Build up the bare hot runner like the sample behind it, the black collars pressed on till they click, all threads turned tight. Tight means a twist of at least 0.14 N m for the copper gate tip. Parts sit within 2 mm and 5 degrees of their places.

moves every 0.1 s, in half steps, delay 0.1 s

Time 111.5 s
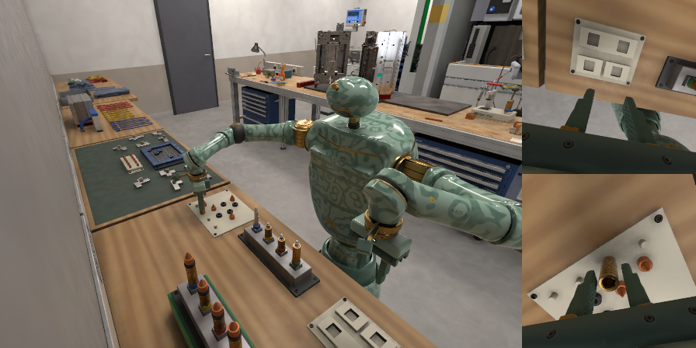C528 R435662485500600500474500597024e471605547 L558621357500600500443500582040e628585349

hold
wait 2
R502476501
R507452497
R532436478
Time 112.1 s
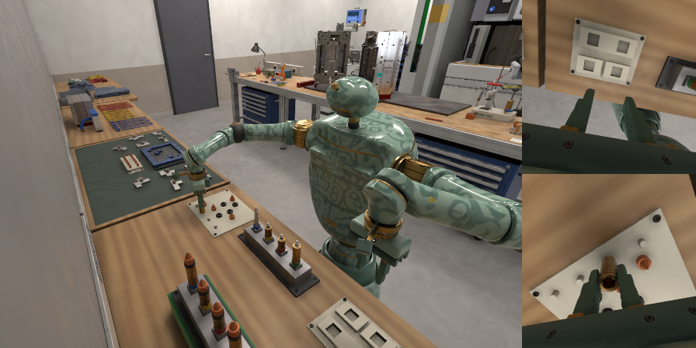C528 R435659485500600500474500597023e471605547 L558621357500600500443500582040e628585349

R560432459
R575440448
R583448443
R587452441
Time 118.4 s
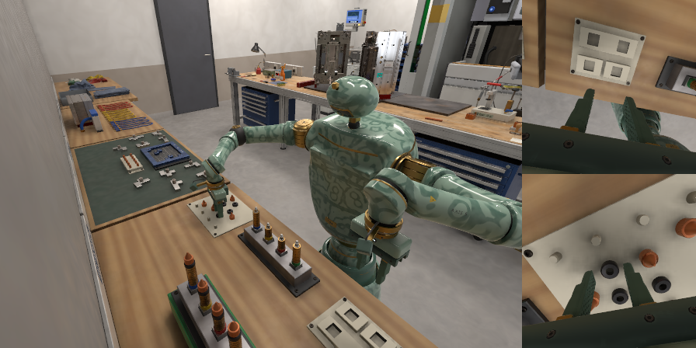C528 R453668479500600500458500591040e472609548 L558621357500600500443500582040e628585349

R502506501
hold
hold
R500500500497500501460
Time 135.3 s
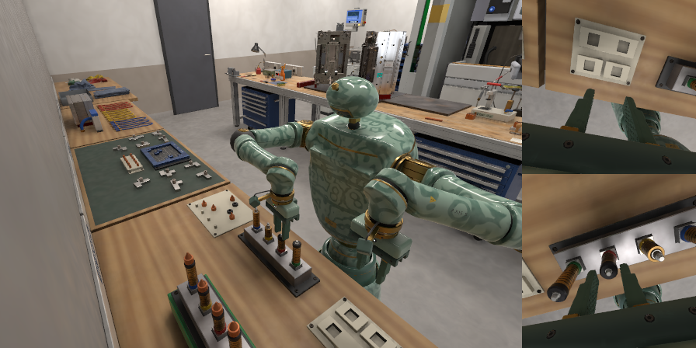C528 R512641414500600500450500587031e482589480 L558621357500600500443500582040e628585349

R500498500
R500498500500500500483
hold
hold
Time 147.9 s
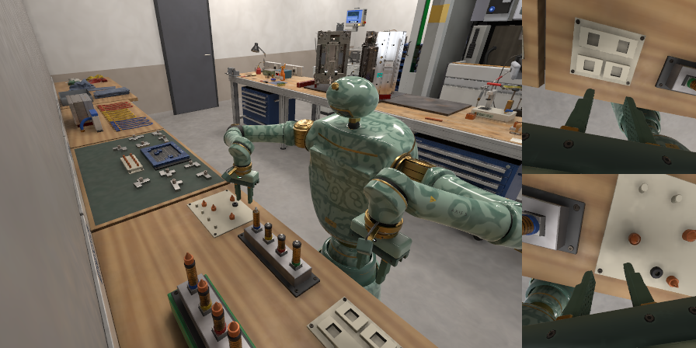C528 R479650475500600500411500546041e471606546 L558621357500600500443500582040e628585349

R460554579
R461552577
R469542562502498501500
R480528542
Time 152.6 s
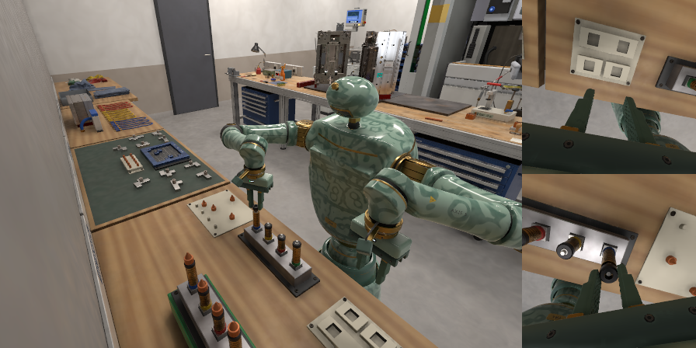C528 R492636443500600500409500542024e469593510 L558621357500600500443500582040e628585349

R500508500500500500510
R500502500500500500507
hold
R502500501
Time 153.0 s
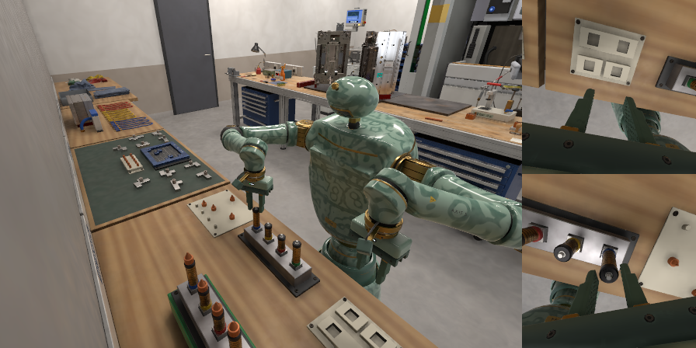C528 R492638443500600500409500542031e469595510 L558621357500600500443500582040e628585349

R502498501
R502488501
R500480500
R500482500
R499490502
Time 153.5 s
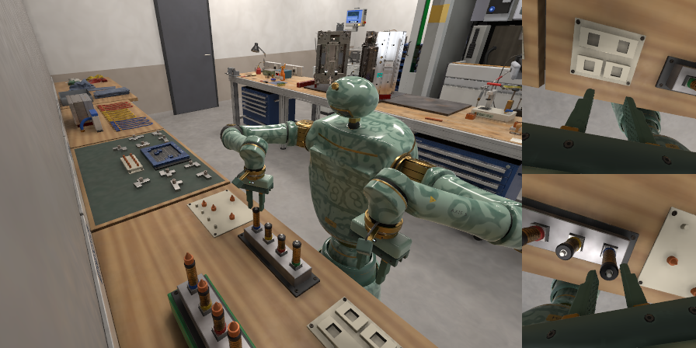C528 R492636443500600500409500542031e469593510 L558621357500600500443500582040e628585349

hold
R502498501
R502498501500500500483
hold
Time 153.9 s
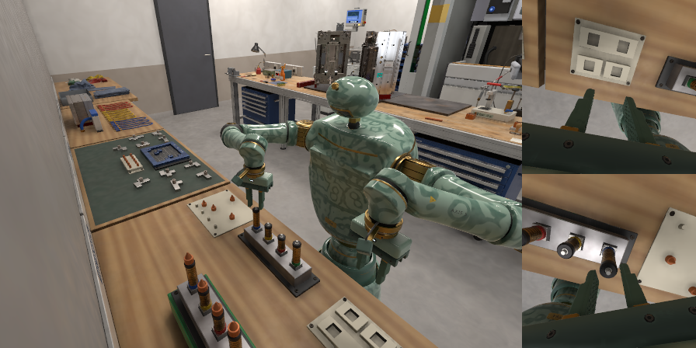C528 R492635443500600500409500542031e469592510 L558621357500600500443500582040e628585349

hold
hold
R502502501
R502512501e499518497
R500524500
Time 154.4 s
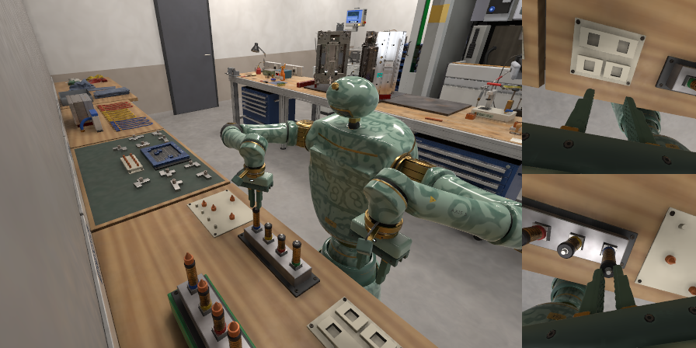C528 R492635443500600500409500542014e469592510 L558621357500600500443500582040e628585349

R500530500
R500534500500500500500
R500534500
hold
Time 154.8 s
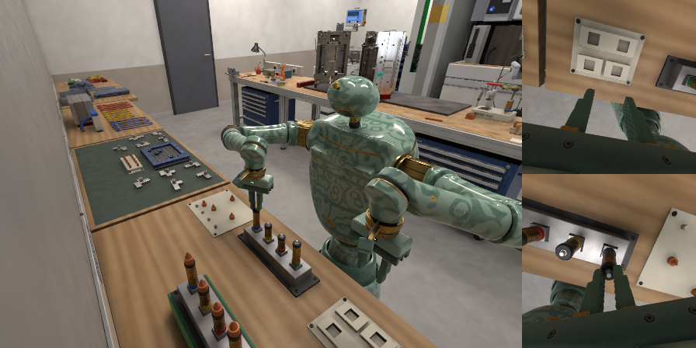C528 R492637443499600499409500542014e469595510 L558621357499600500443500582040e628585349

hold
hold
R500512500
R499490502501498498522
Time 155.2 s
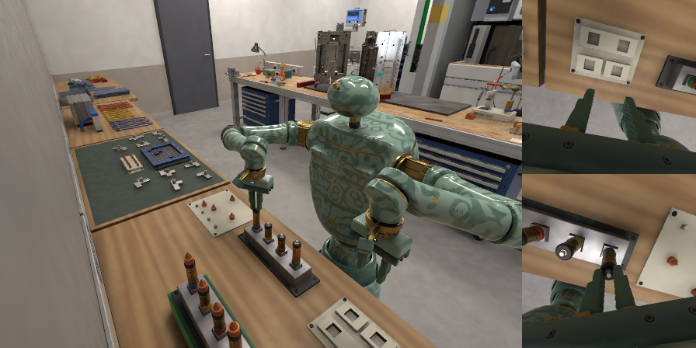C528 R492637443499600500409499542014e469595510 L558621357500600500443500582040e628585349

R495466507500494500500
R493448514499488502500
R489470519500478500500
R484504520500468500500e496524517
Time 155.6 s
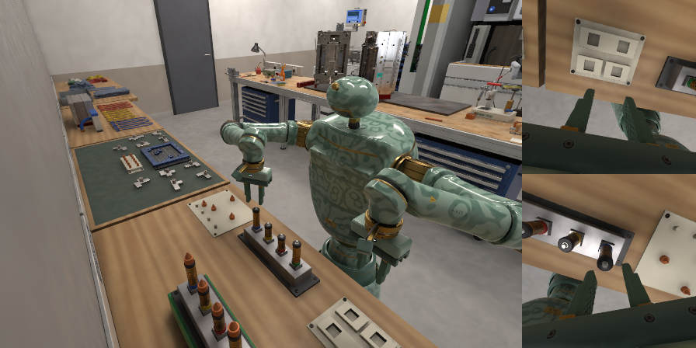C528 R491630445499600500407499536036e469590511 L558621357500600500443500582040e628585349

R480522522500464500500
R479528527500464500500
R476532532500464500500
R469538537500464500500
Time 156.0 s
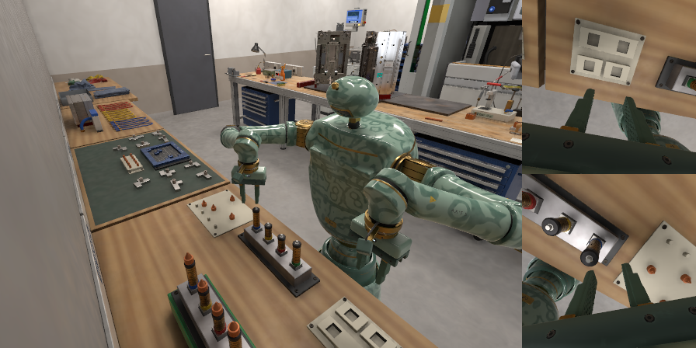C528 R487635450500600500401500510036e468597517 L558621357500600500443500582040e628585349

R466544542500464500500
R465544544499464502500
R469540542501464503500e506554543
R472536537502464501500
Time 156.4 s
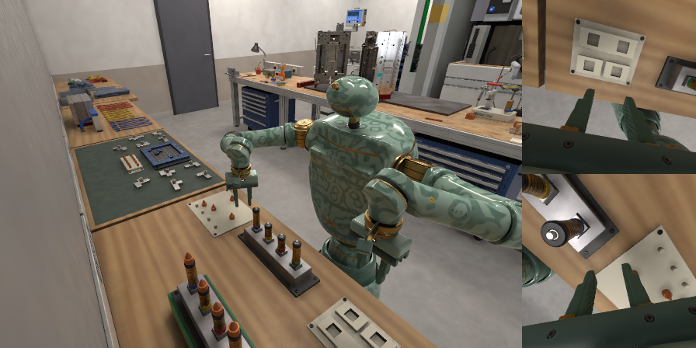C528 R479644459500600499401500483036e468607527 L558621357500600500443500582040e628585349

R474536533502464501500
R474534533500464500500
R473534535500464500500
R473534535500464500500
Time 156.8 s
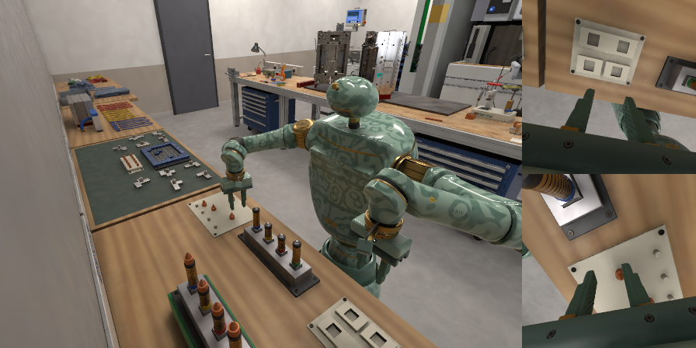C528 R473653468500600500411500454036e471619537 L558621357500600500443500582040e628585349

R473534532502464501500
R474532531501466503500
R480526525499472502500e518536523
R486518520500480500500
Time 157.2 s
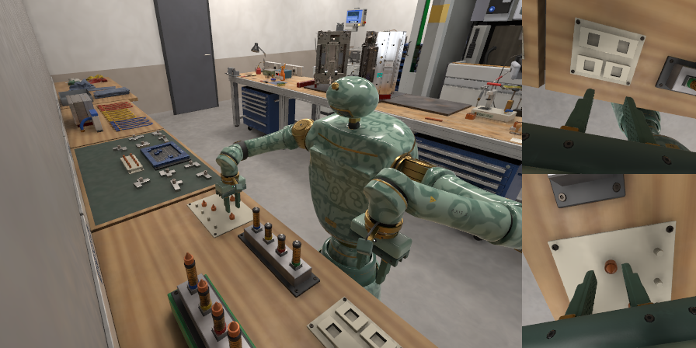C528 R468659474500600500424500435036e474625542 L558621357500600500443500582040e628585349

R493510510500490500500
hold
hold
R502500501502500501500
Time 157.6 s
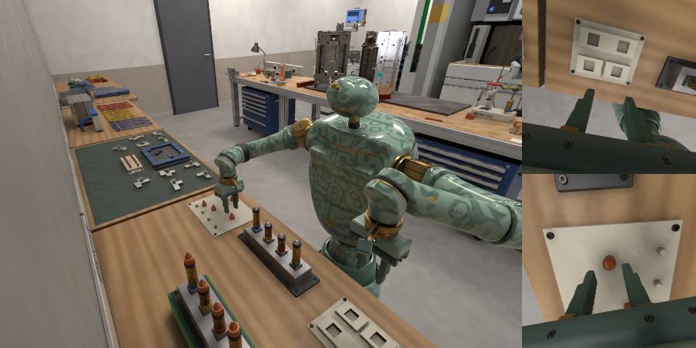C528 R466661476500600500429500430036e476628544 L558621357500600500443500582040e628585349

hold
hold
R501514498
R498530499498500499500
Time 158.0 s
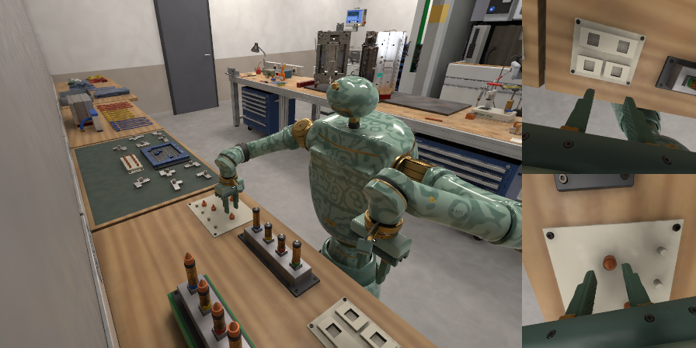C528 R467661476500600500429500430036e476628543 L558621357500600500443500582040e628585349

R498538499
R500538500
R502526501
R502510501
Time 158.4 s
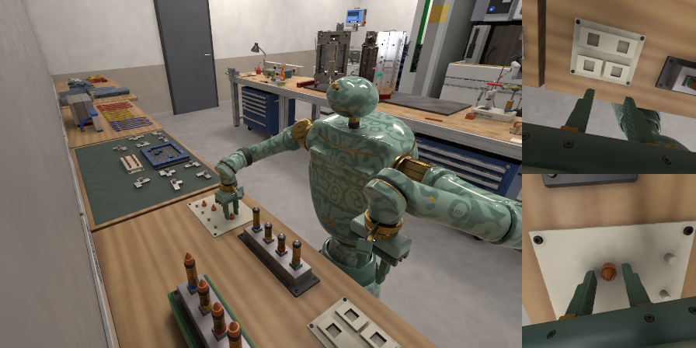C528 R466669475500600500429500430036e478634543 L558621357500600500443500582040e628585349

R500502500
R500500500
R500500500500500500464
hold
hold
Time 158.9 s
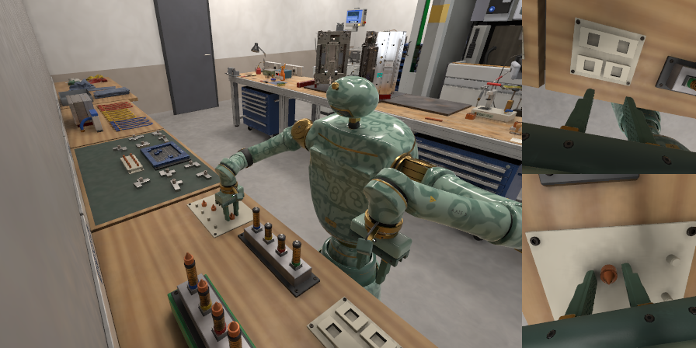C528 R466670475500600500429500430034e479635544 L558621357500600500443500582040e628585349

R502498501
hold
hold
R508484491500492500500
R518466478500484500500
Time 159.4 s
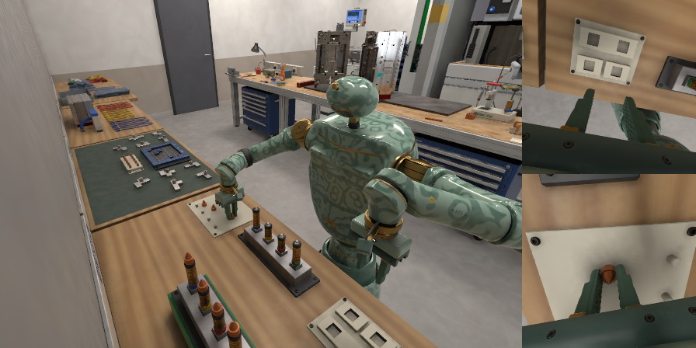C528 R467670475501600500429500429021e479635544 L558621357500600500443500582040e628585349

R528444463500474500500
R535428456500466500500e466442454
R537422453500464500500e465426452
R539422451500464500500e469420449
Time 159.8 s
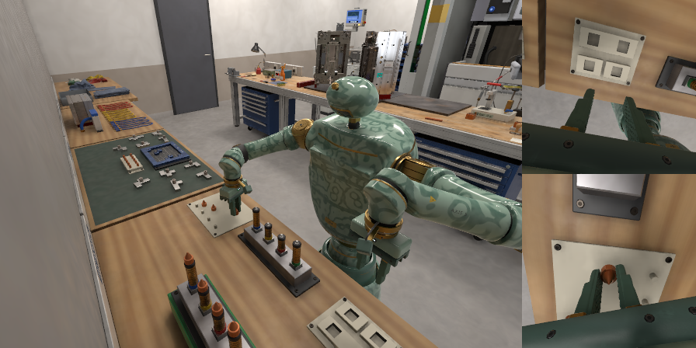C528 R472657467500600500445500416021e473627537 L558621357500600500443500582040e628585349

R539422451500464500500e477420445
R540426450500464500500e483420444
R541432448500464500500e491430440
R542440446500464500500e498438440
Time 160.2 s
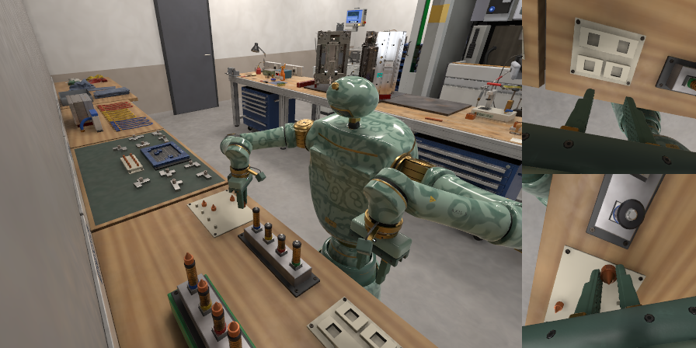C528 R481641456500600500470500405021e468609525 L558622357500600500443500582040e628585349

R541454448498464499500e504454442
R540466452498464499500e508474442
R536478455500464500500e509484445
R535484453499462502500e511484449
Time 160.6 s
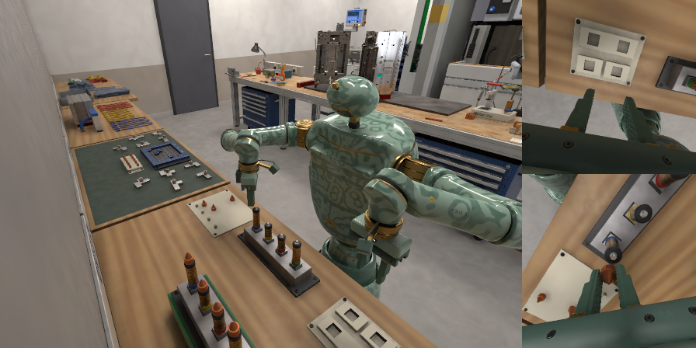C528 R489632445500600500497500400021e468599512 L558621357500600500443500582040e628585349

R536492455500462500500
R536494455498464499500
R537498453498464499500e518498447
R539500451499464502500e520494446
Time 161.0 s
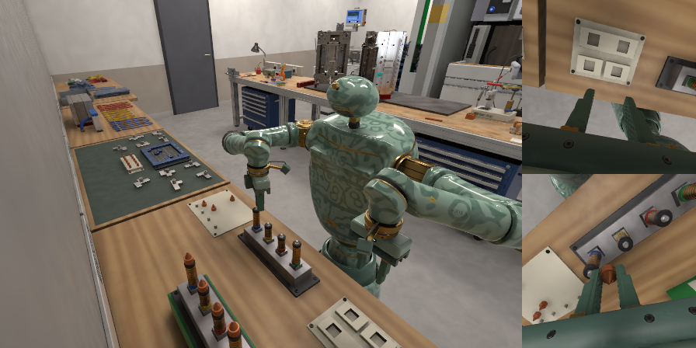C528 R497631434501600500525500403021e471597500 L558621357500600500443500582040e628585349

R539500451499464502500
R539498451498464499500
R537500453498464499500
R539502451500464500500e531498448
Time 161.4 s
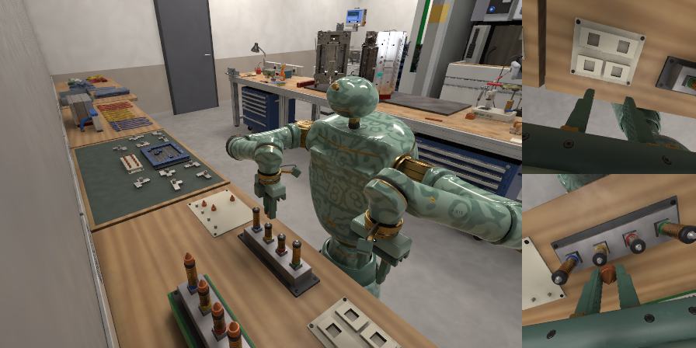C528 R505631424501600500550500413021e476597488 L558621357500600500443500582040e628585349

R539500451499464502500e533496452
R539498451497464501500
R540500452498464499500
R537502453500464500500e539498454
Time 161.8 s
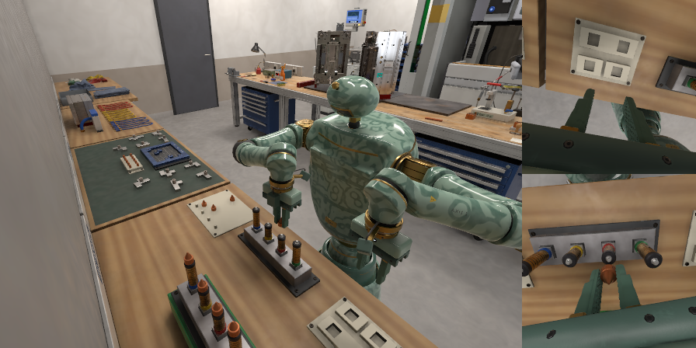C528 R513631413501600500572500430021e484597477 L558621357500600500443500582040e628585349

R537500450499464502500
R536498455497466501500e541498458
R531498463497472501500e533494470
R520498475497480501500e525496478
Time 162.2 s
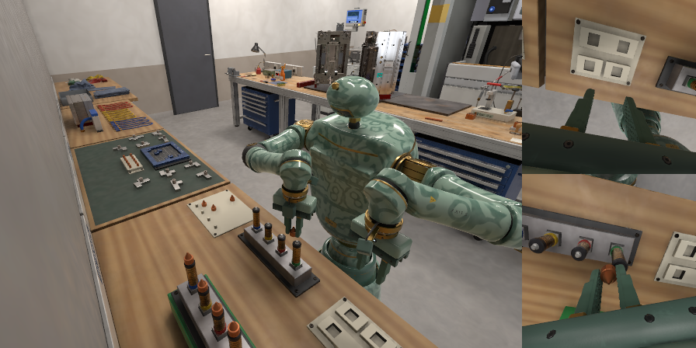C528 R520631402500600501587500451021e493597467 L558622357500600500443500582040e628585349

R511500488500490500500e515502489
R504500498e505500496
hold
hold
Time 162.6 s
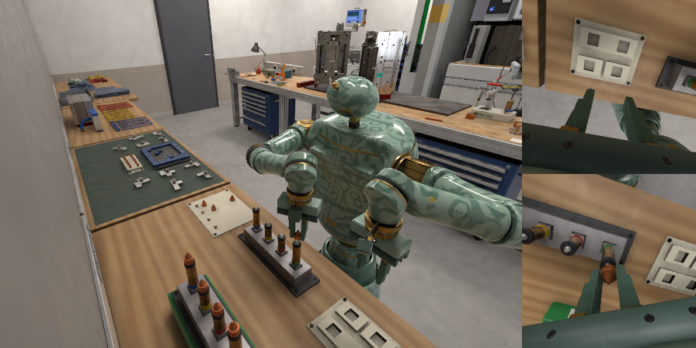C528 R522631400500600501590500457021e496597464 L558622357500600500443500582040e628585349

hold
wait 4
R499506502
R499512502
R499514502
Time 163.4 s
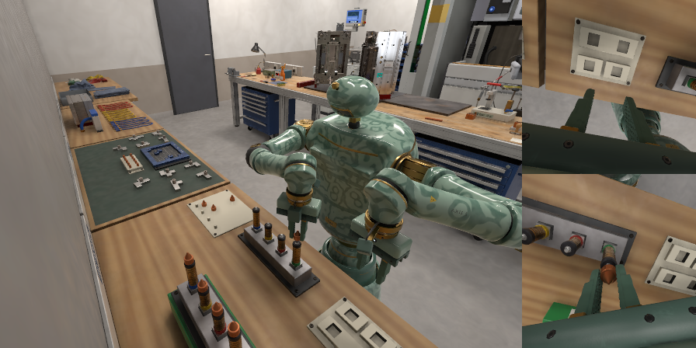C528 R522632400500600501590500457021e496597464 L558621357500600500443500582040e628585349

R500512500
R500510500
R502506501500506500500
R501502503500542500500
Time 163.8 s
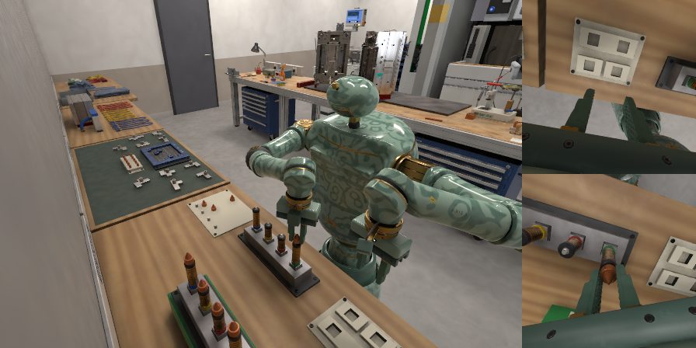C528 R522635400500600501590500456021e496599464 L558621357500600500443500582040e628585349

R499504502500580500500
R500504500500600500500
R500504500500604500500
R499504502500604500500
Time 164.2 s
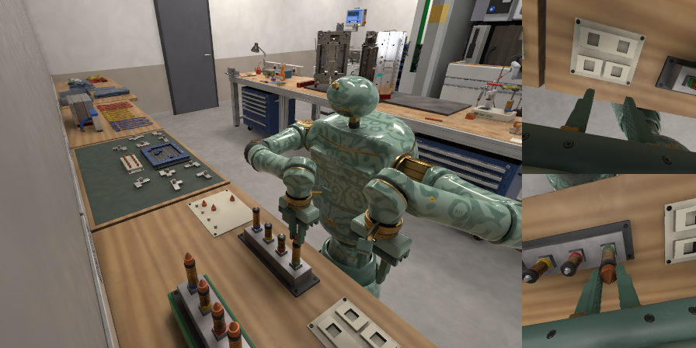C528 R522635400500600500552500414021e495594465 L558621357500600500443500582040e628585349

R501504503500604500500
R502504501500604500500
R502504501501604498500
R502504501501604498500
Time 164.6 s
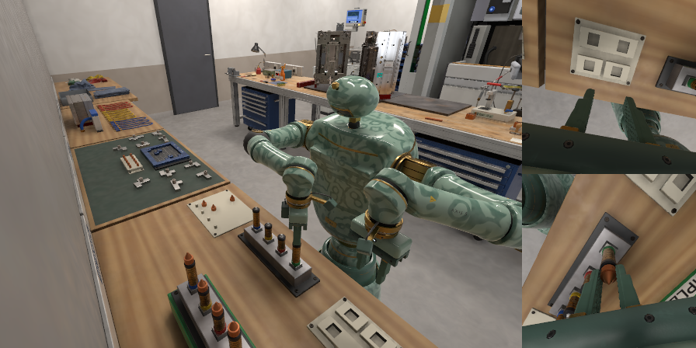C528 R522635400500600500478500403021e495585467 L558621357500600500443500582040e628585349

R501504503500604500500
R502504501500604500500
R502504501500604500500
R502504501500604500500
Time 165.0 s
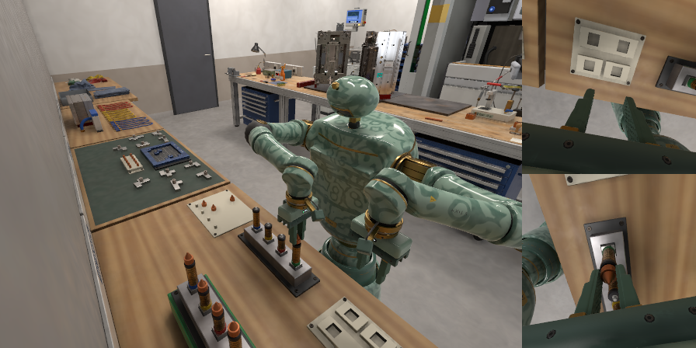C528 R522635400500600500416500445021e496577468 L558621357500600500443500582040e628585349

R502506501500606500500
R502506501500604500500
R500506500498604499500e510482500
R500506500498604499500e499500502
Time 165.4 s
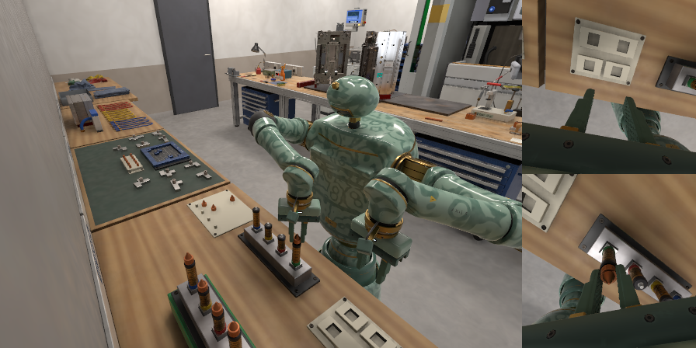C528 R522635400499600500402500519021e500569468 L558621357500600500443500582040e628585349

R500506500500604500500e499506497
R500506500500604500500e498510496
R500506500498604499500e497504501
R500506500498604499500e501500498
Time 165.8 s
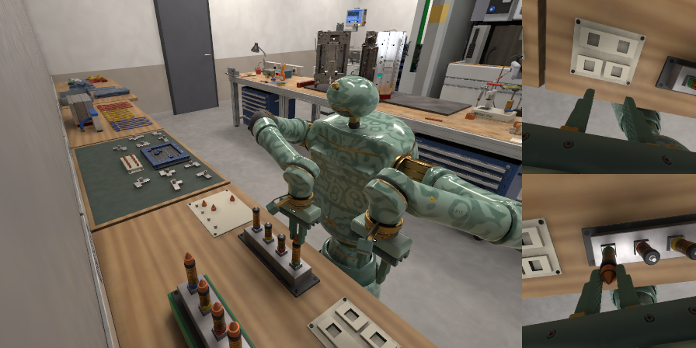C528 R522635400499600500442500582021e500569468 L558621357500600500443500582040e628585349

R500506500500598500510
R500506500500562500509
R500504500498524499500
hold
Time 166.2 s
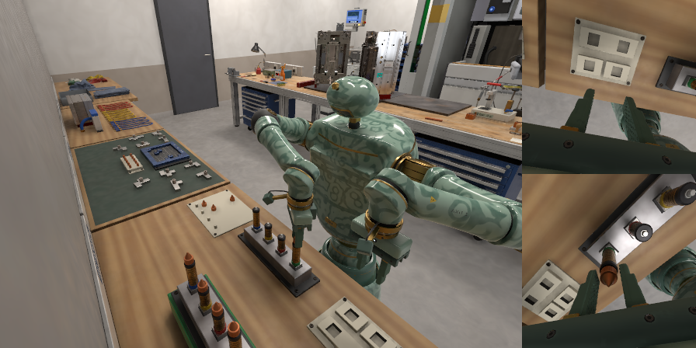C528 R522636400499600500495499600030e502568468 L558622357500600500443500582040e628585349

hold
R502498501
hold
hold
R502498501500454500500
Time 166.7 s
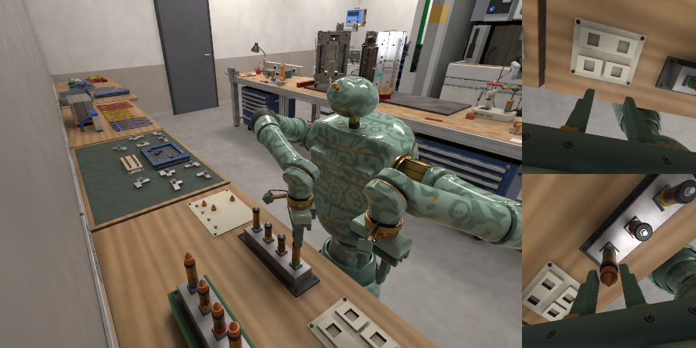C528 R522635400499600500495500600030e502567468 L558621357500600500443500582040e628585349

R502498501500410500500
R500500500501392498500
R499500502502392501500
R502500501500392500500
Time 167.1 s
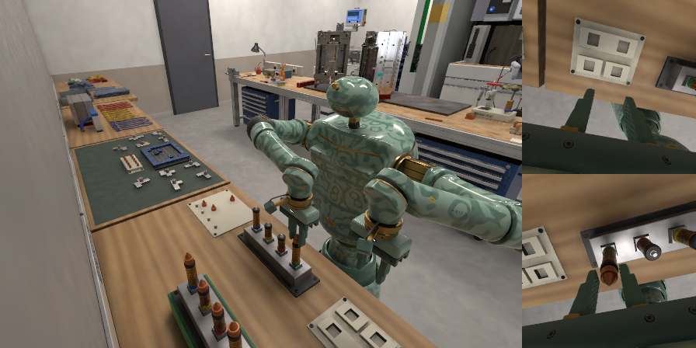C528 R522635400500600500437500578030e498573468 L558621357500600500443500582040e628585349

R502498501500392500500
R500498500500392500500
R500500500499392502500
R502500501499392502500
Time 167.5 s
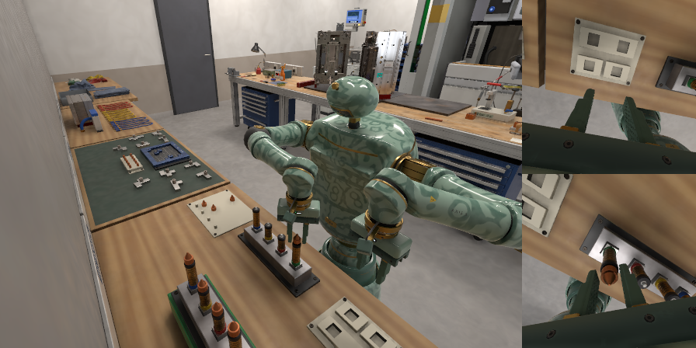C528 R522635400500600500400500507030e495582467 L558621357500600500443500582040e628585349

R501498503499392502500
R502498501502392501500
R500500500502392501500
R500500500500390500500e503546492
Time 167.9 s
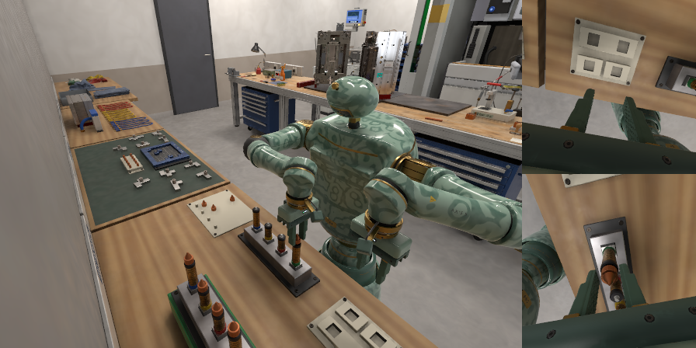C528 R522635400500600500433500426030e495592465 L558621357500600500443500582040e628585349

R502498501499390502500
R502498501499392502500
R500498500499392502500
R499500502500392500500e504516498
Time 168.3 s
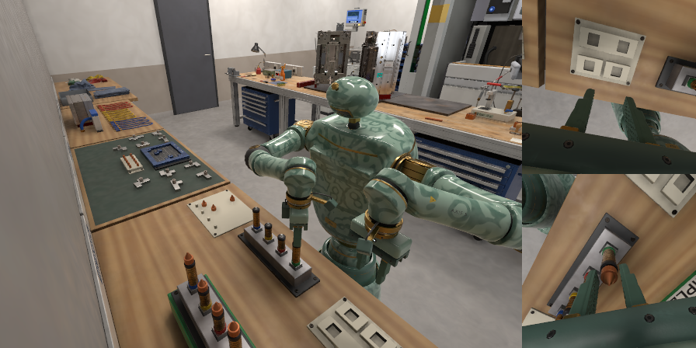C528 R522635400500600500498500400030e495599464 L558621357500600500443500582040e628585349

R499500502500392500500e500500500
R502500501499392502500e500500500
R502500501499390502500e501502498
R502498501499390502500e500498500
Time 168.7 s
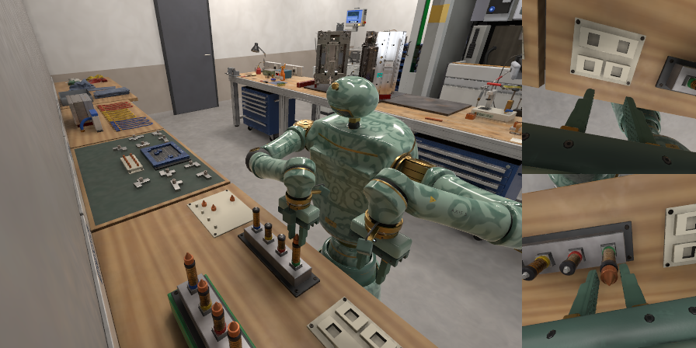C528 R522635400500600500571500430030e496601464 L558621357500600500443500582040e628585349

R502498501500392500500e500498500
R500498500500392500500e500500500
R500498500500390500500e500500500
R499498502499390502500e499498502
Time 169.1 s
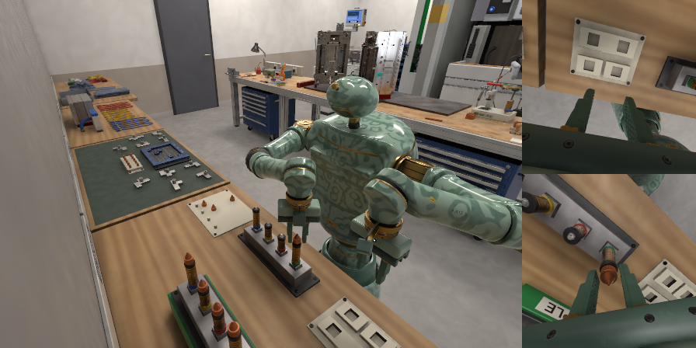C528 R522635400500600500600500504030e496601464 L558621357500600500443500582040e628585349

R501498503499398502500e500502500
R502500501500436500500
hold
R500500500
